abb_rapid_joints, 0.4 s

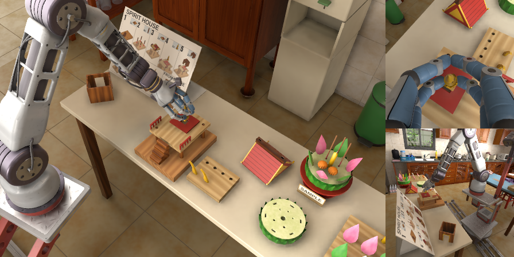R joints 13 29 125 87 -35 50, 760 -263 973, 24 -65 -72, -93 -36 0, 0, tips 18 -5 146, 18 8 146, -18 16 147, -18 -15 147. Torso joints 445. Base. Camera -48 -718 1997, 56 30 -77, 48 -88 1
MoveAbsJ [13.1,29.2,124.6,87.3,-35.1,50.2], vmax, fine, tool0;
g_MoveTo 0.0;
Set_thumb [18.5,-4.5,146.2];
Set_index [18.4,8.3,146.1];
Set_middle [-18.4,15.7,146.6];
Set_ring [-18.4,-14.7,146.9];
Set_torso [444.6];
Set_base [0.0,0.0,0.0];

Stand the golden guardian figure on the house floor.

MoveAbsJ [11.3,31.3,124.0,86.7,-37.8,55.3], vmax, fine, tool0;
Set_thumb [18.5,-1.6,144.8];
Set_index [18.4,4.8,144.7];
Set_middle [-18.4,9.9,144.9];
Set_ring [-18.4,-8.8,144.9];
Set_base [0.1,0.1,0.0];
